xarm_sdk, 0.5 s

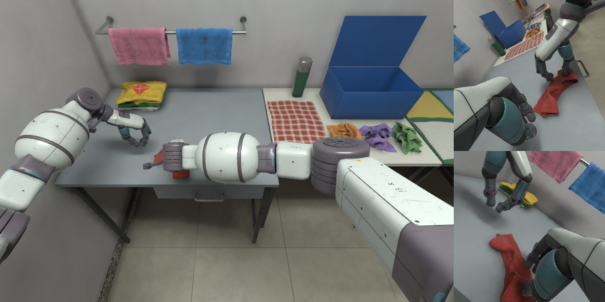R 680 192 821, 12 1 -99, 98 13 12, 24, tips 21 36 153, 30 80 155, 6 81 155. L 749 366 872, -1 1 -100, -42 91 1, 4, tips 21 -46 153, 30 -70 154, 6 -70 154. Base. Head 0 49. Camera 111 0 1542, 66 0 -75, 0 -100 0
right.set_servo_cartesian([680.0, 191.6, 820.7, 173.1, 0.4, 97.5])
right.set_gripper_position(172)
right.move_thumb(21.5, 36.0, 153.1)
right.move_index(29.9, 80.2, 154.7)
right.move_middle(5.8, 80.6, 154.6)
left.set_servo_cartesian([748.9, 365.6, 872.3, 179.4, 0.0, -155.2])
left.set_gripper_position(32)
left.move_thumb(21.0, -45.6, 153.2)
left.move_index(29.8, -70.4, 154.1)
left.move_middle(5.7, -70.4, 154.3)
base.move(0.0, 0.0, 0.0)
head.move(-0.1, 48.6)

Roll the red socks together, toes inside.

right.set_servo_cartesian([676.5, 191.5, 840.4, 180.0, 0.6, 96.7])
right.set_gripper_position(331)
right.move_thumb(21.0, 24.6, 153.2)
right.move_index(29.9, 91.2, 154.7)
right.move_middle(5.8, 91.6, 154.5)
left.set_servo_cartesian([749.1, 365.7, 872.6, 179.4, 0.0, -155.2])
left.move_thumb(21.8, -45.1, 153.2)
left.move_index(29.8, -70.5, 154.1)
left.move_middle(5.7, -70.5, 154.3)
base.move(-0.1, 0.1, 0.0)
